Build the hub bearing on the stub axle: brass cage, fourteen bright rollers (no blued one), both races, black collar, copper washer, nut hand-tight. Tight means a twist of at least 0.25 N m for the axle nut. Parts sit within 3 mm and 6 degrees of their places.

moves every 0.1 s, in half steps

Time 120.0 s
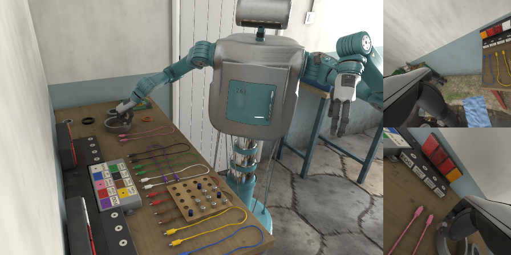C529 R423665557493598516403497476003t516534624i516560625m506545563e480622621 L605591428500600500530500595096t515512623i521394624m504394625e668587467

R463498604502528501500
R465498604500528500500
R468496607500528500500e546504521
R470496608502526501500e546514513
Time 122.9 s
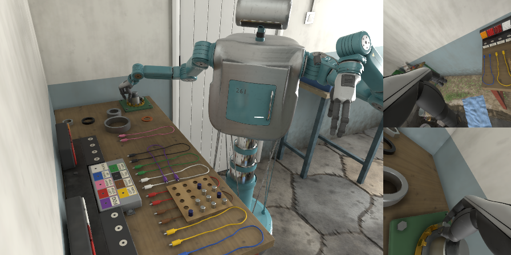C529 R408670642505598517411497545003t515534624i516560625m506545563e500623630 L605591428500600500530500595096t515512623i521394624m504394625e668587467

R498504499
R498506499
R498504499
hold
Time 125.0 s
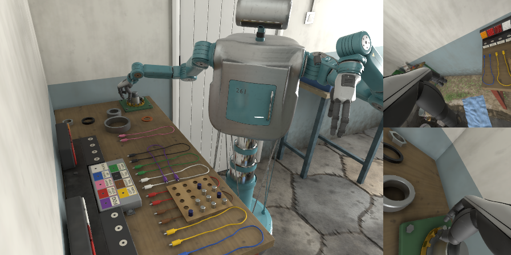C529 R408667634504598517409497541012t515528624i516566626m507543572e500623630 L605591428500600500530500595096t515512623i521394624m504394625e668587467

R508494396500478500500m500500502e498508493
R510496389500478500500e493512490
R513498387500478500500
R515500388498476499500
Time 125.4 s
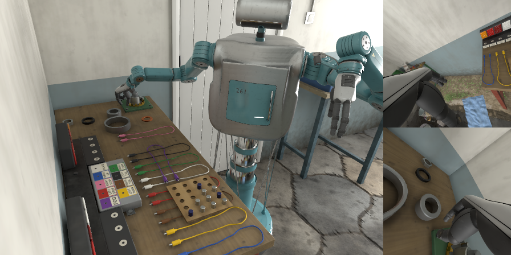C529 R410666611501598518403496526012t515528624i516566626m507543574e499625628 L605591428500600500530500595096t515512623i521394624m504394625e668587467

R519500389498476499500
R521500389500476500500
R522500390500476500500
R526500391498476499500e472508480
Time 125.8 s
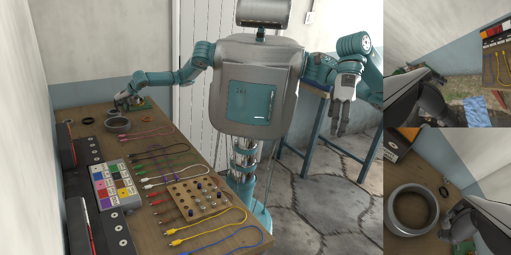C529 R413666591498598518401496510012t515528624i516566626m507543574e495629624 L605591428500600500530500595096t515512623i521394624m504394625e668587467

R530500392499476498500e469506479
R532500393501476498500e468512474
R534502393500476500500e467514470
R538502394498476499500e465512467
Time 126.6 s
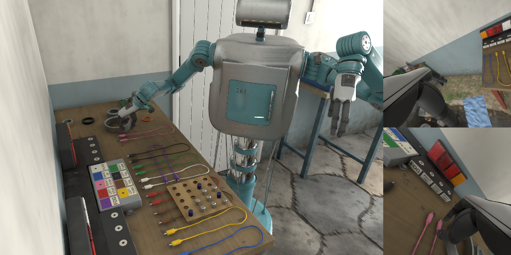C529 R430666542492598516404496472012t515528624i516566626m507543574e480634610 L605591428500600500530500595096t515512623i521394624m504394625e668587467

R553500401499474498500
R554500403498474499500e467510441
R558500404498476499500e470512436
R561502407500476500500
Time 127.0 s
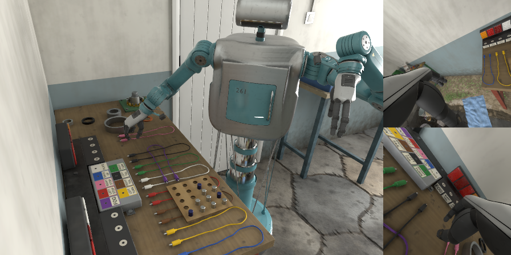C529 R441666521489598514411497455012t515528624i516566626m507543574e473637597 L605591428500600500530500595096t515512623i521394624m504394625e668587467

R565502408501474498500
R567502409499474498500
R570502412499474498500
R572502414498476499500
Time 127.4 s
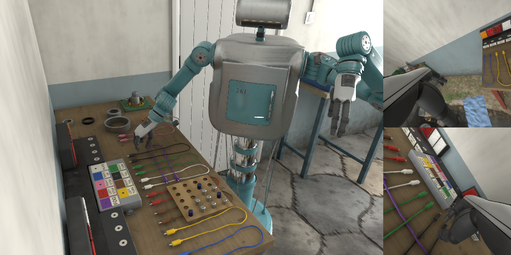C529 R455667502487598512420497440012t515528624i516566626m507543574e472641580 L605591428500600500530500595096t515512623i521394624m504394625e668587467

R574502415500476500500
R577502418500476500500
R578500420498474499500
R580500423499474498500
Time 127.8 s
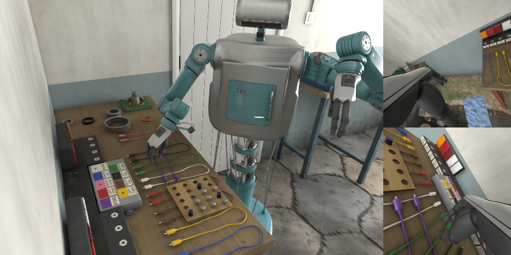C529 R469667486485598511431497428012t515528624i516566626m507543574e477645564 L605591427500600500530500596096t515512623i521394624m504394625e668587467

R583502426499476498500
R585504426500476500500e533504433
R586502429500476500500e535500433
R588502431498476499500e539498436
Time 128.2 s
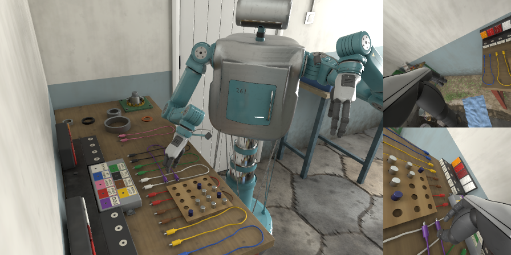C529 R489668468483598508447497415012t515528624i516566626m507543574e485647549 L605591427500600500530500596096t515512623i521394624m504394625e668587467

R589502434498478499500
R591504434498478499500
R585504441499478498500
R576506451501482498500
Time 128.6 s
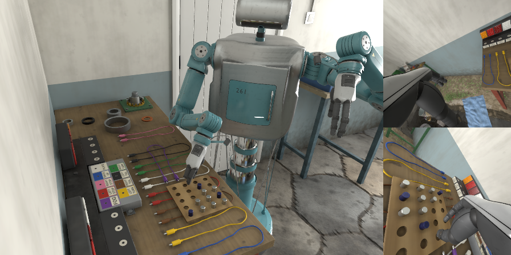C529 R508668454482598504461497408012t515528624i516566626m507543574e494646536 L605591427500600500530500595096t515512623i521394624m504394625e668587467

R556506464500486500500
R535508479
R515506490498496499500
hold
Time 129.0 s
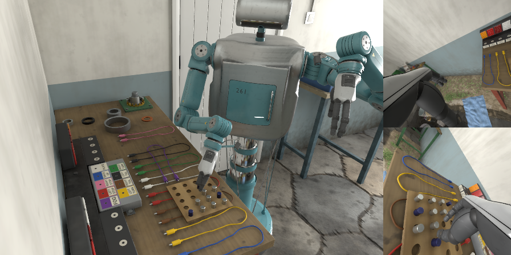C529 R516670448482598503468497405012t515528624i516566626m507543574e499645531 L605591427500600500530500595096t515512623i521394624m504394625e668587467

hold
hold
hold
hold
R504510499
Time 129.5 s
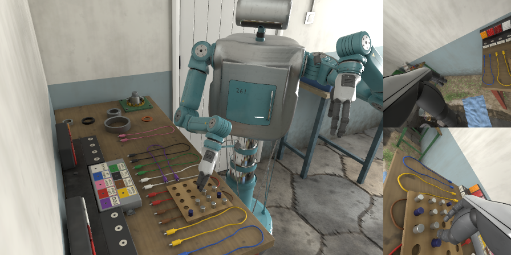C529 R516670448482598503468497405012t515528624i516566626m507543574e499645532 L605591428500600500530500595096t515512623i521394624m504394625e668587467

R507520498
R509526498
R507524498
R502516499
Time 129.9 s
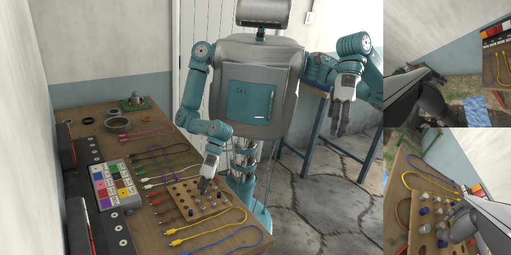C529 R518675448482598503468497405012t515528624i516566626m507543574e501645532 L605591428500600500530500595096t515512623i521394624m504394625e668587467

hold
R500500500
Rt500503500i500496500
Rt500505500i500494500
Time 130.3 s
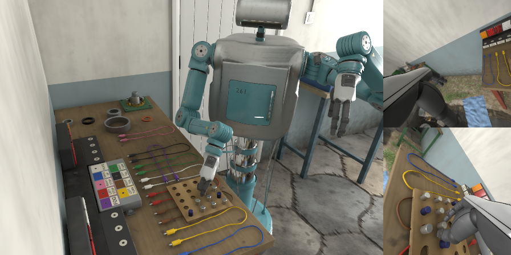C529 R518675448482598503468497405010t515529624i516565626m507543574e501646533 L605591428500600500530500595096t515512623i521394624m504394625e668587467

Rt500502500i500498500
Rt500506498i500494498
R500498500t500502500i500497500
R500486500t500504500i500495500
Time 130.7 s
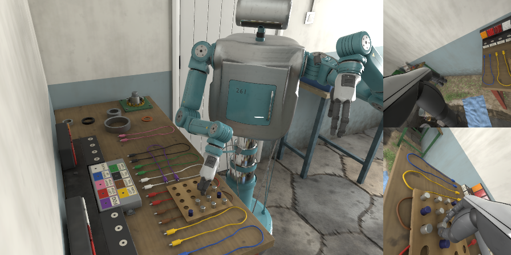C529 R518675448482598503468497405005t515532624i515561626m507543574e501646533 L605591427500600500530500595096t515512623i521394624m504394625e668587467

R495472503t500502499i500497499
R476460512500504500500t501508498i501492497m500500497e478494498
R451456526500508500500t501512496i502489495e455490506
R429464540500512500500i502490496m500500497e444494524
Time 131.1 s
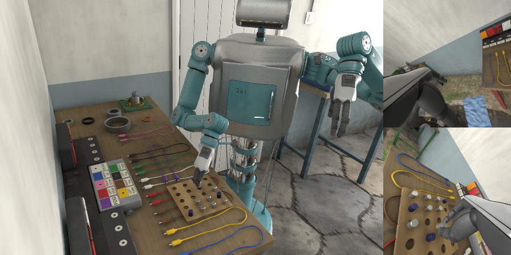C529 R511666452482598503464496407003t515533624i516559625m507543571e496644533 L605591427500600500530500595096t515512623i521394624m504394625e668587467

R413476550501514498500t501513496i502489496m500500497e443498540
R407484557502516499500m500500497e444502551
R406488561502518501500m500500497e447500556
R408492561499518502500m500500497e448498560
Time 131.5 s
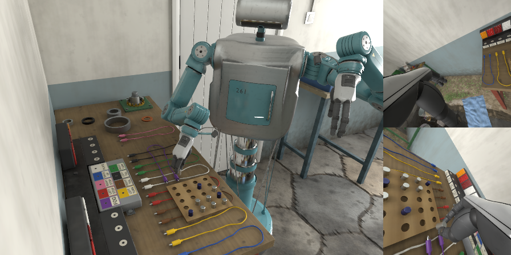C529 R492663464484598505453497412003t515534624i516559625m507544568e484644543 L605591427500600500530500595096t515512623i521394624m504394625e668587467

R409494564500518500500
R413496567502518501500m500500497
R414498569502518501500
R416498572502518501500
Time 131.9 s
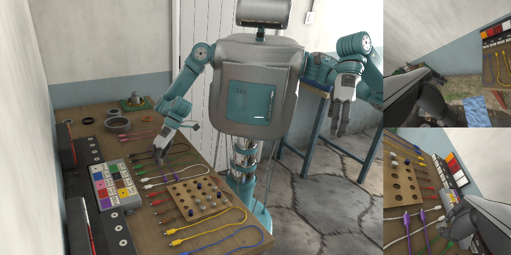C529 R473663479485598508442497418003t515534624i516559625m507544565e474643558 L605591427500600500530500595096t515512623i521394624m504394625e668587467

R417498574500518500500m500501498
R420498577499518502500
R422500580501518502500
R423500582502518501500e474466586
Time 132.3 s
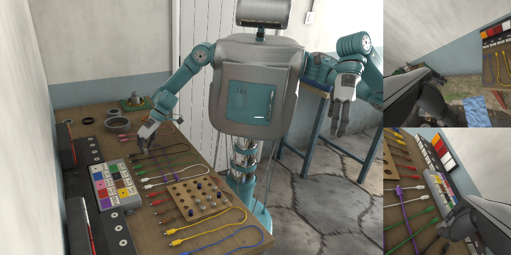C529 R456662496485598510432497427003t515534624i516559625m507545563e468639576 L605591428500600500530500595096t515512623i521394624m504394625e668587467

R427498583500518500500
R430498586500518500500
R433500589502520501500
R435500590502520501500
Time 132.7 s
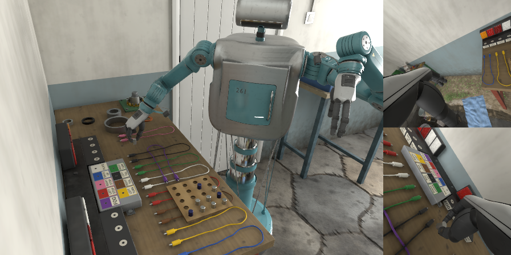C529 R443662512487599511424497435003t515534624i516559625m507545563e466631594 L605591428500600500530500595096t515512623i521394624m504394625e668587467

R439500593499520502500
R442500596499518502500
R445500599502518501500
R449500600502520501500
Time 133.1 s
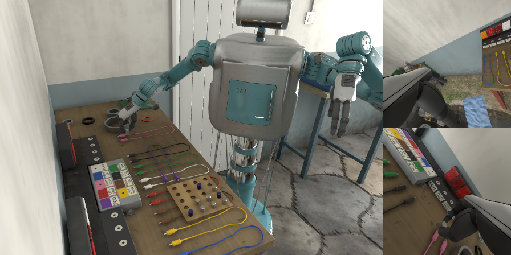C529 R431662533489599513416497446003t515534624i516559625m507545563e474628610 L605591428500600500530500595096t515512623i521394624m504394625e668587467

R451500601502520501500
R455502602501518502500
R459502603499518502500e547484548
R463502604500520500500
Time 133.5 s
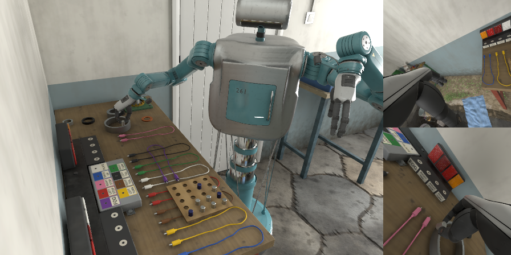C529 R421662554490598514409497458003t515534624i516559625m507545563e484626621 L605591428500600500530500595096t515512623i521394624m504394625e668587467

R467500605502520501500
R470500606502518501500
R472502608500518500500
R476502609500518500500
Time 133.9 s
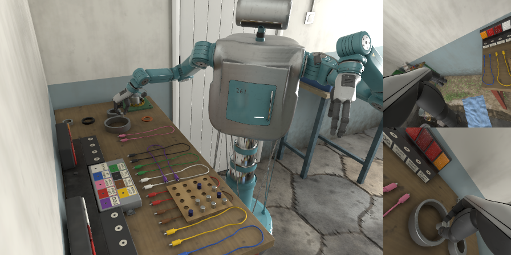C529 R414663580493599515404497473003t515534624i516559625m507545563e493623628 L605591428500600500530500595096t515512623i521394624m504394625e668587467

R478502608502518501500e541498516
R482502609502518501500e543516502
R484502610500518500500e537514502
R488504611500516500500
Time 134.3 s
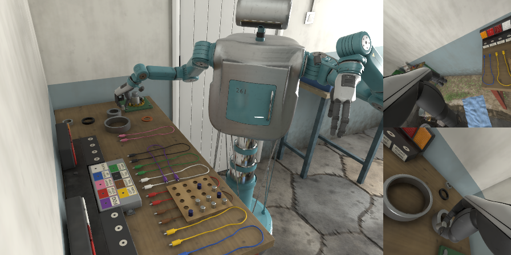C529 R411663604495599516401497486003t515534624i516559625m507545563e502624630 L605591427500600500530500595096t515512623i521394624m504394625e668587467

R490504609502516501500
R494504610502516501500e523506500
R496506609502516501500e518512495
R500510596500516500500e514500502
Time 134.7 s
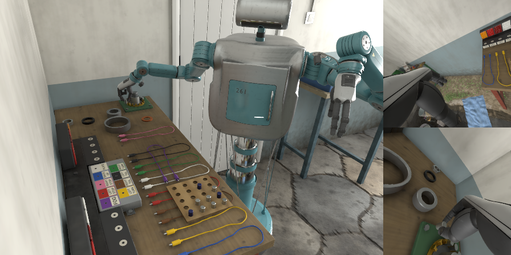C529 R410664627497598517400497497003t515534624i516559625m507545563e506624631 L605591428500600500530500595096t515512623i521394624m504394625e668587467

R499510579500512500500e507492506
R500512552502508501500e505496504
R501510525
R500506508
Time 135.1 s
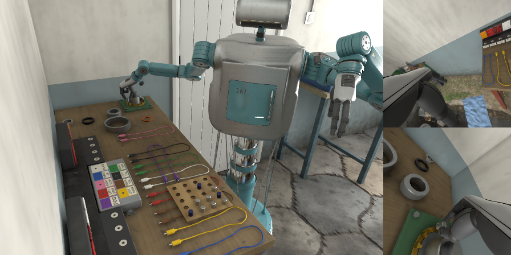C529 R410666637498598518400497502003t515534624i516559625m507545563e507623632 L605591428500600500530500595096t515512623i521394624m504394625e668587467

R499502502
hold
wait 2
R502510501
R502518501
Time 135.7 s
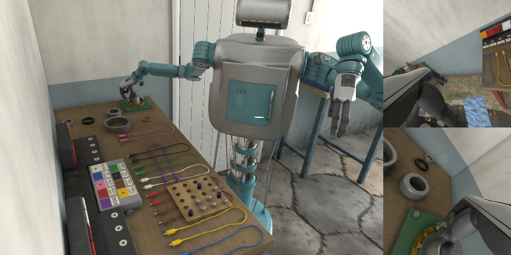C529 R410667637497598518400497502003t515534624i516559625m507545563e507623632 L605591427500600500530500595096t515512623i521394624m504394625e668587467

R502518501
R500510500t502512496i501490497
R501506502
R503504503
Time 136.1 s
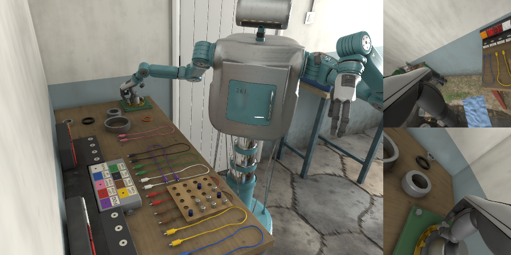C529 R410670637497598518400497502003t515534624i516560625m507545563e508624631 L605591427500600500530500595096t515512623i521394624m504394625e668587467

hold
R500504500
R500504500
R498504499
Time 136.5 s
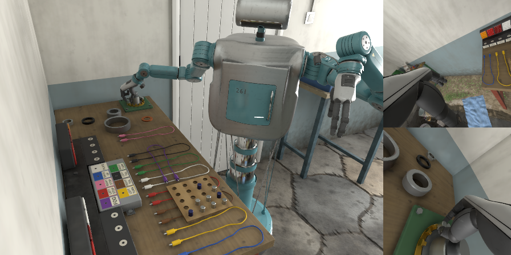C529 R411670637498598518400497502003t516534623i516560625m507545563e508624631 L605591428500600500530500595096t515512623i521394624m504394625e668587467

R498504499
hold
hold
Rt501508498i501491498
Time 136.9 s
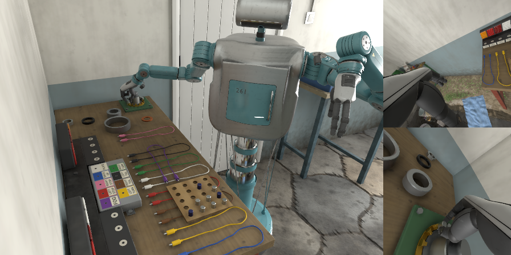C529 R410671637498598518400497502003t516534624i516560625m507545563e508624631 L605591428500600500530500595096t515512623i521394624m504394625e668587467

Rt500503499i500497499
Rt500499500i500501500
Rt500499500
Rt500498500i500502500
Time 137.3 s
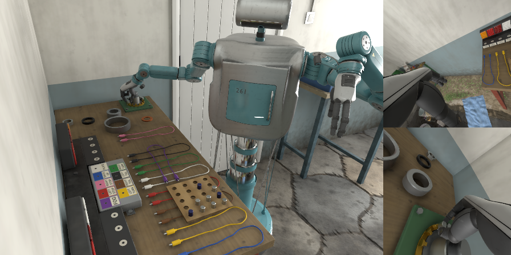C529 R410671637498598518400497502005t515533624i515562625m507545563e508624631 L605591428500600500530500595096t515512623i521394624m504394625e668587467

hold
hold
hold
R500498500t501498500i500502500
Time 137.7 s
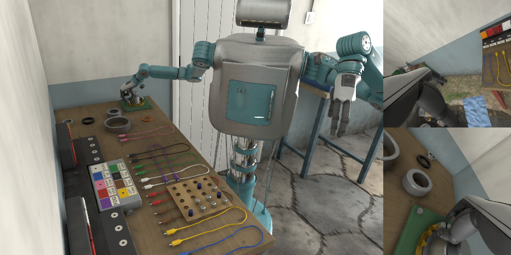C529 R410671637497598518400497502007t515531624i515563625m507545563e508624631 L605591428500600500530500595096t515512623i521394624m504394625e668587467

R501490498
R502480494t500498500i500502500m500500502
R502480478500496500500i500502500m500500504
R501484452499492502500t499498500m500500505
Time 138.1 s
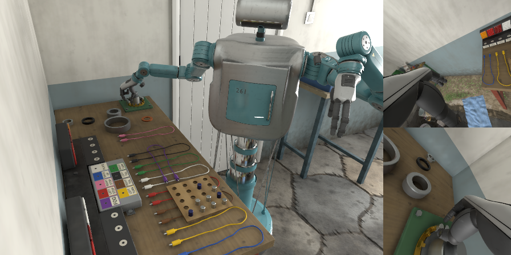C529 R411668636497598518400497502010t516529624i516565625m507544564e508624631 L605591428500600500530500595096t515512623i521394624m504394625e668587467

R505490422499488502500
R507494400502484501500m499498505
R510496391502482501500
R511496387501480502500m499500505
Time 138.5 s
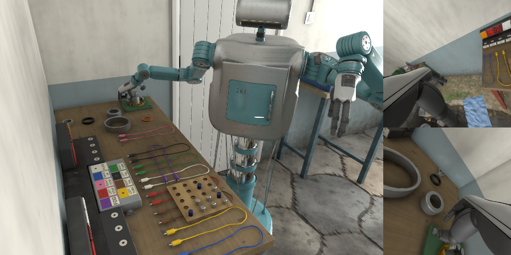C529 R412666619495598518400496492012t515528624i516566625m506543570e508627629 L605591428500600500530500595096t515512623i521394624m504394625e668587467

R515498386501480502500m500500502
R517500386502480501500m500500502
R519500389502480501500m500501502
R521500389502480501500
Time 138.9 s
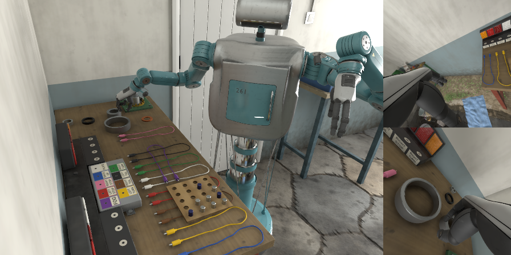C529 R415666592490598519403495475012t515528624i516566625m506543573e505631625 L605591427500600500530500595096t515512623i521394624m504394625e668587467

R524502391500480500500m500501501
R526500391499480502500
R530500392501480502500
R533500391502480501500
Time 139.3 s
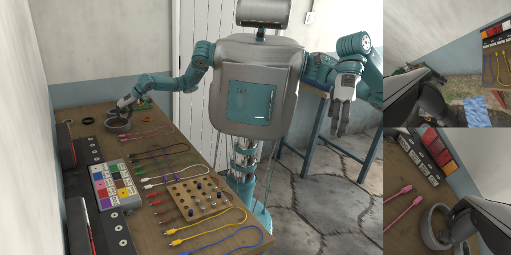C529 R420666568486597519408494461012t515528624i516566625m506544574e500636619 L605591428500600500530500595096t515512623i521394624m504394625e668587467

R535502391502480501500
R536502394502480501500
R540502395502480501500
R542500395501478502500
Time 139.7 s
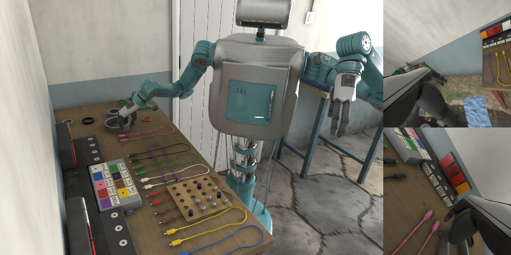C529 R428666545482597518415494448012t515528624i516566625m506544574e493641610 L605591428500600500530500595096t515512623i521394624m504394625e668587467

R546500396499478502500
R548500397500480500500
R551502398502480501500
R553502401502478501500e472514436
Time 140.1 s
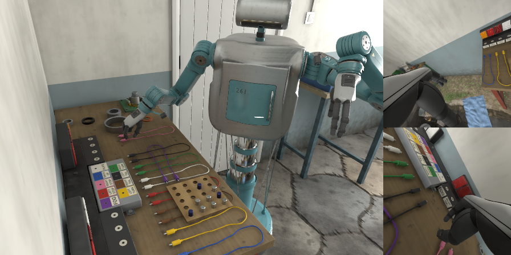C529 R438666523478596517424494436012t515528624i516566625m506544574e486645597 L605591428500600500530500595096t515512623i521394624m504394625e668587467

R555502401502478501500e477512433
R556502404502480501500
R560502405500480500500
R564502406499478502500
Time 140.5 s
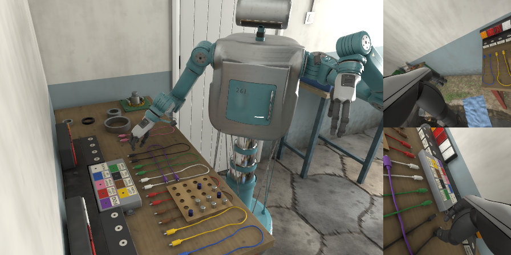C529 R450667502475596514434494425012t515528624i516566625m506544574e483648581 L605591428500600500530500595096t515512623i521394624m504394625e668587467

R565500408501478502500
R567502409502480501500
R569502409502480501500
R570502412502480501500
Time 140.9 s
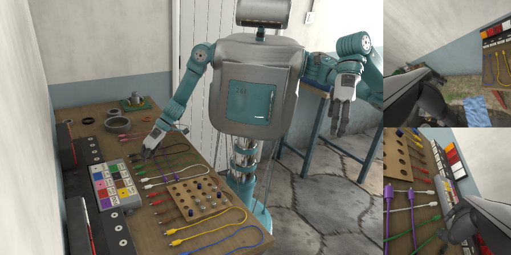C529 R464667482472595512446495416012t515528624i516566625m506544574e486650564 L605591428500600500530500595096t515512623i521394624m504394625e668587467

R572500414500480500500
R575502417500480500500
R577502418501478502500
R579502418501480502500
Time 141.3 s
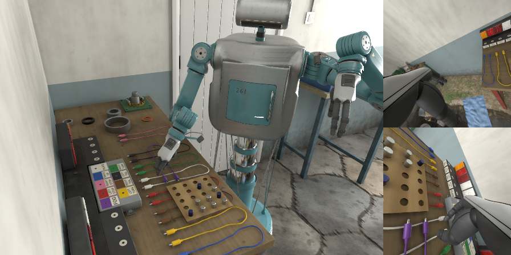C529 R479667464469595509460496409012t515528624i516566625m506544574e492650548 L605591428500600500530500595096t515512623i521394624m504394625e668587467

R581502419500480500500e519482433
R584502424500480500500e499470431
R583502426500480500500e489460428
R581504427502482501500e505460431
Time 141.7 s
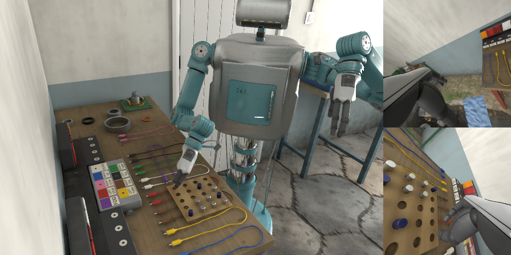C529 R494668449467594506472496404012t515528624i516566625m506544574e494644533 L605591428500600500530500595096t515512623i521394624m504394625e668587467

R574506438502484501500e524470442
R564508449500486500500
R542508468500490500500
R522506481
